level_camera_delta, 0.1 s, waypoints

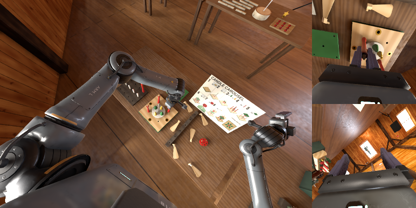R 651 518 98, 89 31 32, -15 -48 87, 94. L 111 754 272, 0 100 0, -72 0 -69, 19. Base. Head 30 69. Camera 915, 0 93 36, 100 0 0

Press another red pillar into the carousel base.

L500504500500500500482 B500500500
